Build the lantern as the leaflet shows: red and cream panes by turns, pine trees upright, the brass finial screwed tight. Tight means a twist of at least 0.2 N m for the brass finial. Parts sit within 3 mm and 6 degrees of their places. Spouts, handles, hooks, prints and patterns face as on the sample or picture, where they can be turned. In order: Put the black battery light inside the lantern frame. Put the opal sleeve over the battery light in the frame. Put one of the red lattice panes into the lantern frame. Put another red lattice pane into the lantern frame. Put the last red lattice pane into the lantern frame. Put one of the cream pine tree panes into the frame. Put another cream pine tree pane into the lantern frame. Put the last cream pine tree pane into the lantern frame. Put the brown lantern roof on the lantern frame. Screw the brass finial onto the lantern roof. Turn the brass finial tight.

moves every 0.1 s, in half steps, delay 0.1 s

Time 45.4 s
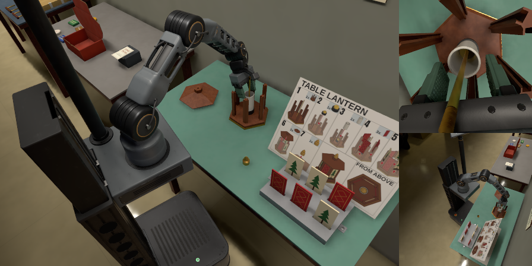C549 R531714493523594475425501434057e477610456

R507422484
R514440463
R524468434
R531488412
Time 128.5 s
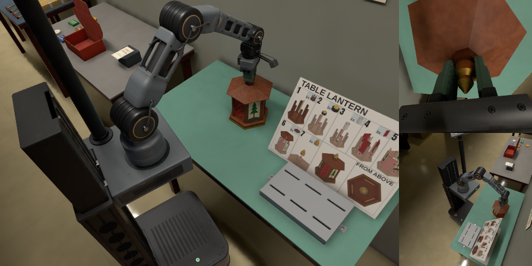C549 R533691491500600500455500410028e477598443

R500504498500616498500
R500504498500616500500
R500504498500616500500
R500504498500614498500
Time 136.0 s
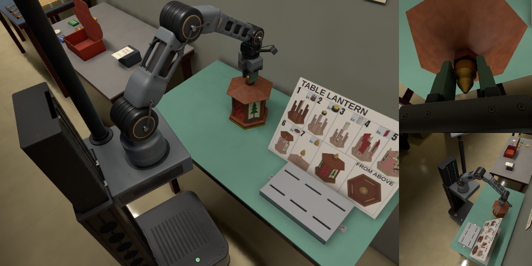C549 R533691491500600500547500412033e477598443

hold
R500500498500500500497
hold
R500500498500506500500
R500500498500530500500
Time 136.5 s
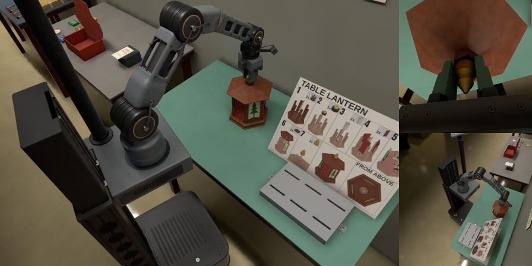C549 R533691491500600500547500412029e477598443

R500500500500560498500
R500500500500586498496
R500500498500600500509
R500500498500604500500
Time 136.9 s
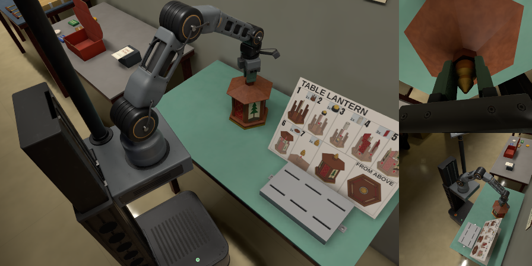C549 R533691491500600500510500400029e477598443

R500500498500606500500
R500500498500606498500
R500500498500606498500
R500500498500606500500
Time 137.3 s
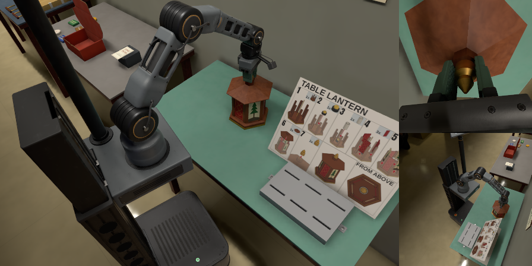C549 R533691491500600500438500422029e477598443

R500500498500608500500
R500500498500606500500
R500500498500606500500
R500500498500606498500
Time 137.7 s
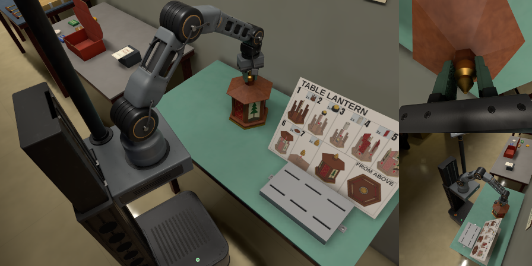C549 R533691491500600500401500489029e477598443

R500500498500606498500
R500500498500606498500
R500500498500606500500
R500500498500606500500
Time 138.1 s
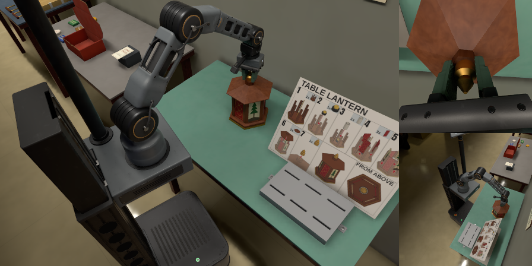C549 R533691491500600500416500554029e477598443

R500500498500606500500
R500500498500606498500
R500500498500606498500
R500500498500606500500
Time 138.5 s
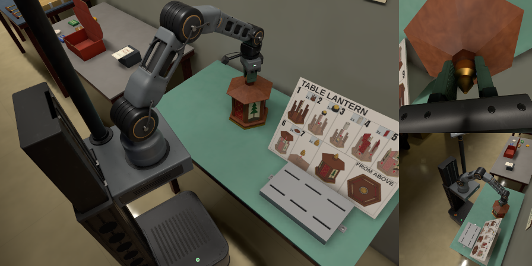C549 R533691491500600500477500597029e477598443

R500500498500606500500
R500500498500608500500
R500500498500606500500
R500500498500606498500
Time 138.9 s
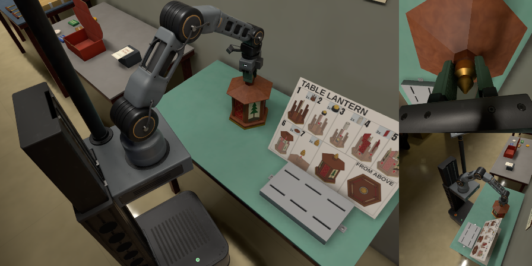C549 R533691491500600500561500579029e477598443

R500500498500606498500
R500500500500606500500
R500500500500606500500
R500500500500606498500
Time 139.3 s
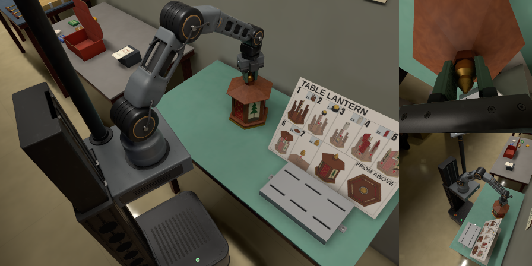C549 R533691491500600500599500515029e477598443

R500500500500602498500
R500500498500578498500
R500500498500550500500
R500500498500524500500
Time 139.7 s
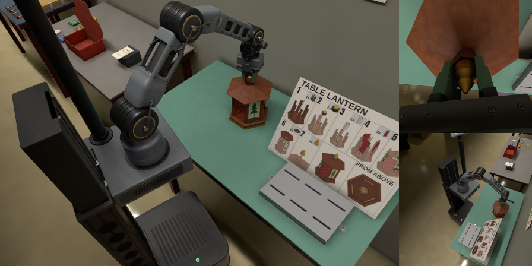C549 R533692491500600500585500448029e477598443

hold
hold
R500500500500500500510
R500500500500500500508
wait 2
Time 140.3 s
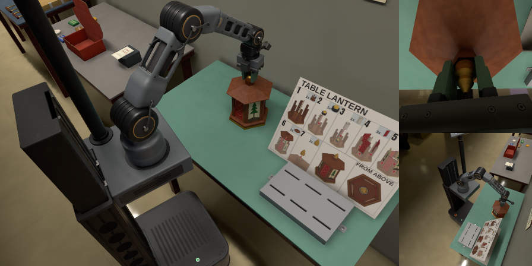C549 R533692491500600500579500439029e477598443

hold
hold
R500500500500494500500
R500500500500468500500
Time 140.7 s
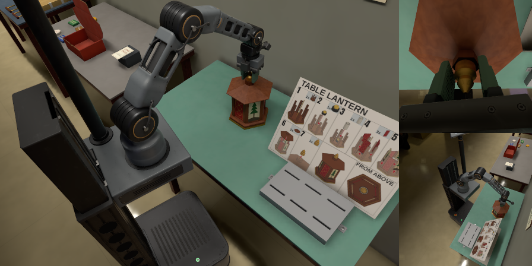C549 R533692491500600500579500439037e477598443

R500500498500438500500
R500500498500414500500
R500500500500400500500
R500500500500396500500
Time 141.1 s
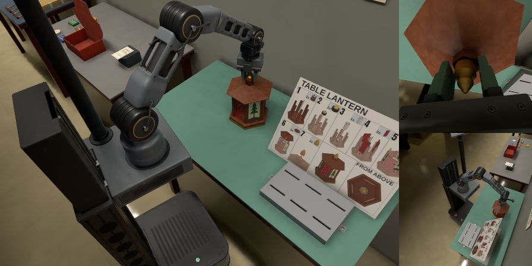C549 R533692490500600500597500474037e477598443

R500500500500394502500
R500498500500394502500
R500500500500394500500
R500500500500394500500
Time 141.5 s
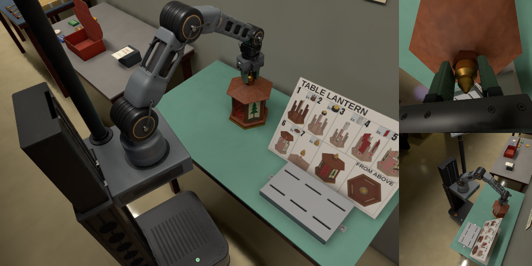C549 R533692490500600500587500549037e477598443

R500500500500394500500
R502500500500394500500
R500500500500394500500
R500500500498394500500
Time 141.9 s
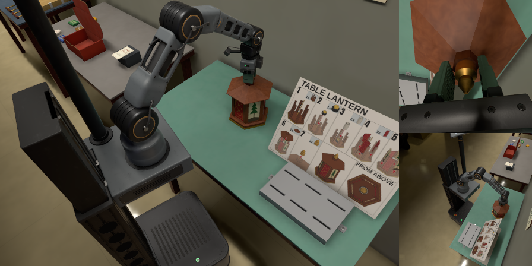C549 R533692490500600500528500596037e477598443

R500500500498394502500
R500500500500392502500
R500500500500394500500
R500498500500394500500
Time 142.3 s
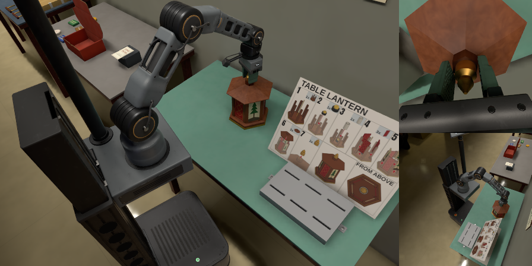C549 R533692491500600500461500592037e477599443

R500500500500394500500
R500500500500394502500
R500500498500394500500
R500500500500394500500
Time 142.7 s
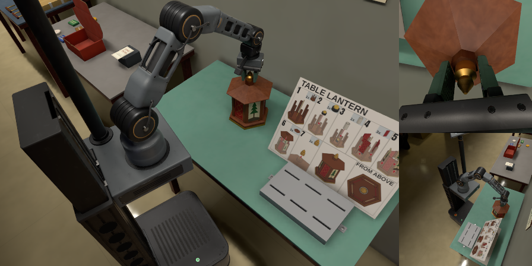C549 R533692491500600500408500538037e477598443

R500500500498394500500
R500500500498394500500
R500500500500394502500
R500500500500394502500
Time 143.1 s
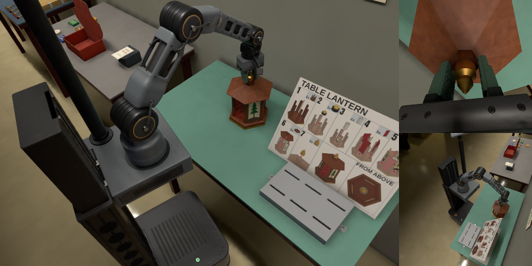C549 R533692491500600500411500453037e477598443

R500500500500394500500
R500500500500392500500
R500498500500392500500
R500500500500394500500
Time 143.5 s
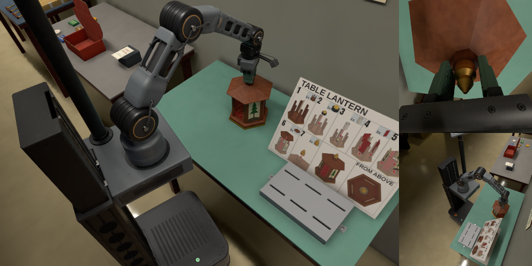C549 R533692491500600500470500405037e477598443

R500500500500398502500
R500500500500422502500
R502500498500452500500
R500500498500476500500
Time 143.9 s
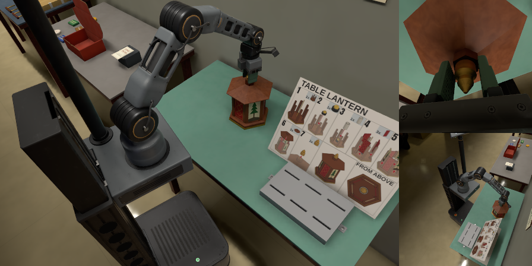C549 R533691491500600500533500406037e477599443

hold
hold
R500500500500502500497
hold
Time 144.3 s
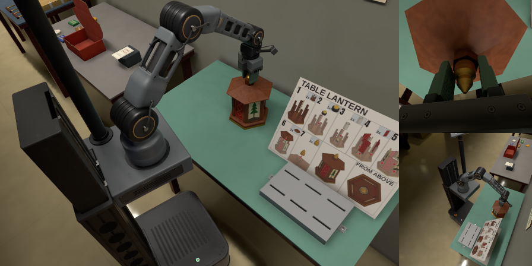C549 R533692490500600500548500412037e477598443

hold
hold
hold
R500500500500500500497
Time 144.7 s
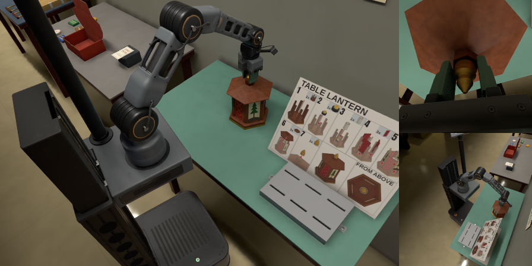C549 R533692490500600500547500412035e477598443

hold
R500500500500500500497
hold
hold
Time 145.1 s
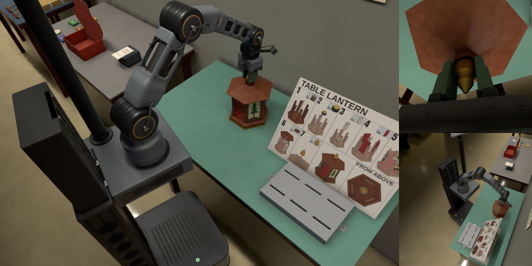C549 R533692491500600500547500412029e477598443

R502500500500504500500
R502500500500532500500
R502500500500564498500
R502500500500588498500
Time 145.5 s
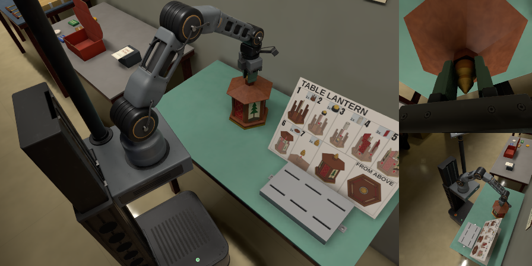C549 R533692491500600500533500406029e477599443

R502500500500602498500
R502500500500608500500
R502500498500610500500
R502500498500610500500
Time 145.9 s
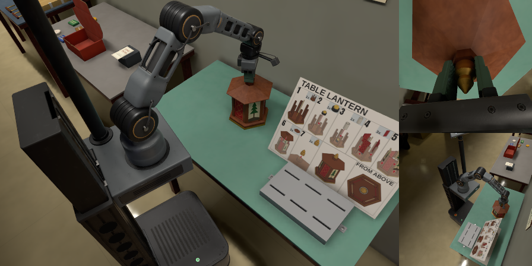C549 R533692491500600500461500408029e477599443

R502500498500610498500
R500500498500610498500
R500500498500610500500
R500500498500610500500
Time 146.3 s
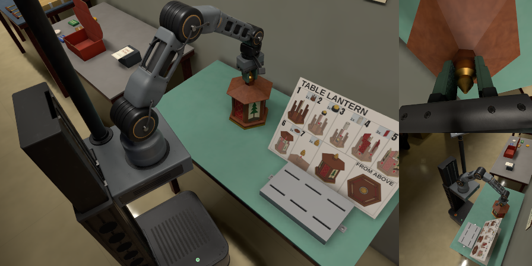C549 R533692491500600500407500464029e477598443

R500500498500612500500
R500500498500610500500
R500500498500608500500
R500500498500608498500
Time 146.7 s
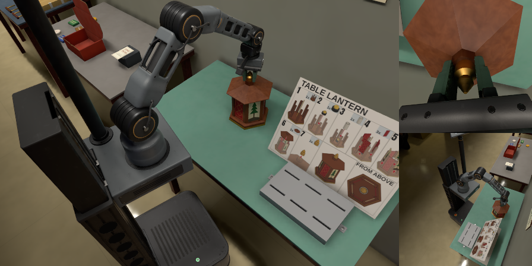C549 R533692491500600500409500542029e477599443

R500500498500610498500
R500500498500610500500
R500500498500610500500
R500500498500612500500
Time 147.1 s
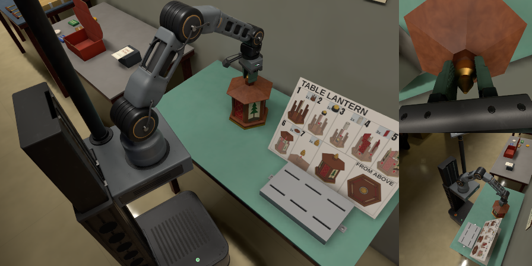C549 R533692491500600500467500595029e477598443

R500500498500610500500
R500500498500610500500
R500500498500608498500
R500500498500610498500
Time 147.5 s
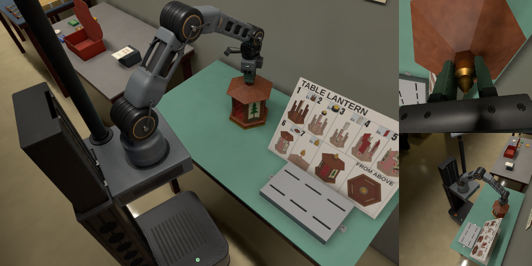C549 R533692491500600500546500589029e477599443

R500500498500610500500
R500500498500610500500
R500500500500604500500
R500500500500580500500
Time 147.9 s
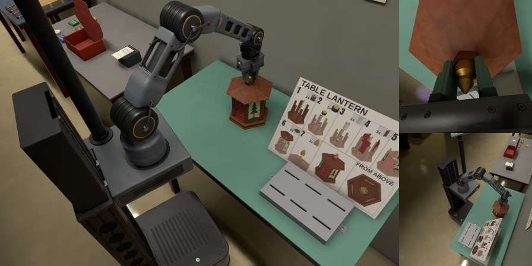C549 R533692491500600500592500539029e477598443

R500500500500552500500
R500500500500524500500
R500500498500508500500
hold
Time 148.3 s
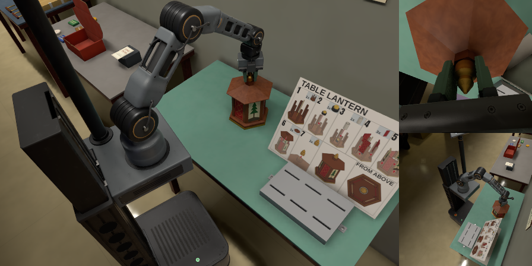C549 R533692491500600500600500497029e477599443

hold
R500500500500500500490
R500500500500502500490
R500504500500514500490
R500506500500530500500
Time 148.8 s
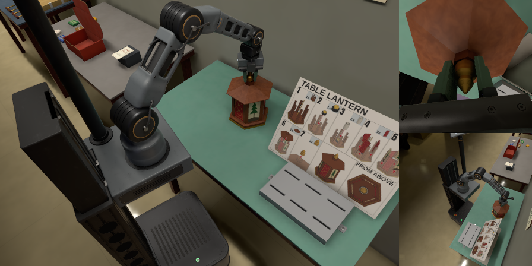C549 R533692491500600500600500496029e477599443

R500508500500558500500
R500508500500580500500
R500508500500574500500
R500508498500556500500
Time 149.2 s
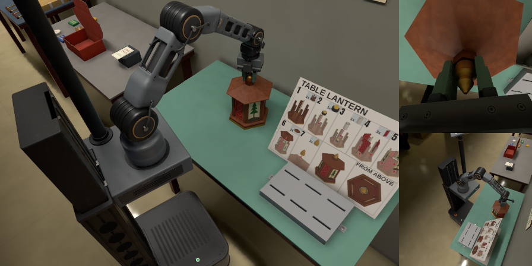C549 R533692491500600500590500456029e478599443

R500506498500532500500
hold
hold
R500502500
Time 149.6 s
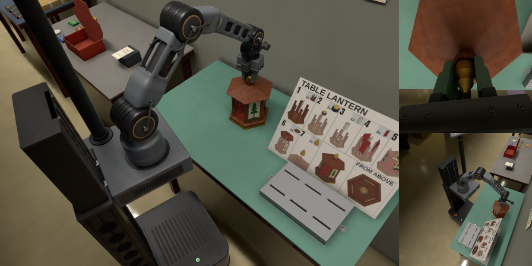C549 R533692490500600500581500441028e477599443

R500498500498504500517
hold
hold
hold
hold
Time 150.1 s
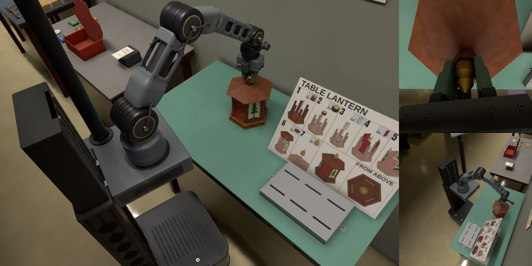C549 R533692490500600500580500440031e477599443

hold
R500498500
R500486500
R500468500
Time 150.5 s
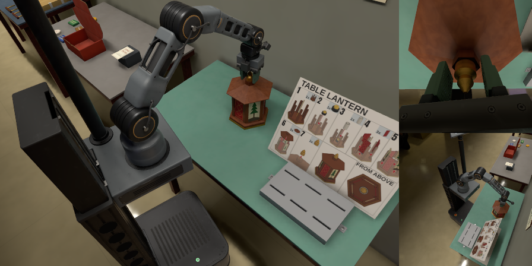C549 R533692490500600500580500439045e477599443

R500446500
R500432500
R502428500
R500432500
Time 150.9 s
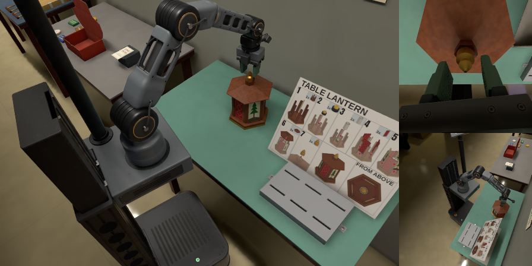C549 R533681491500600500580500439045e475595441

R500446500
R500466498500500500500
R502482500
hold
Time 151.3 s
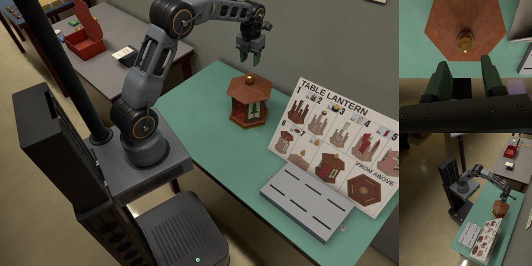C549 R533670490500600500580500440045e472592438

hold
hold
hold
hold
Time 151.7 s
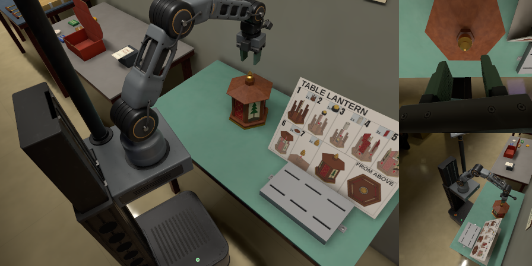C549 R533669491500600500580500440045e472592438

hold
hold
hold
hold
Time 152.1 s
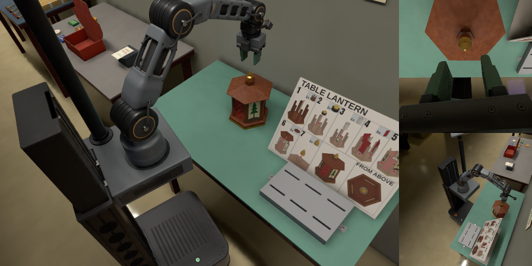C549 R533669491500600500580500440045e472592438

done
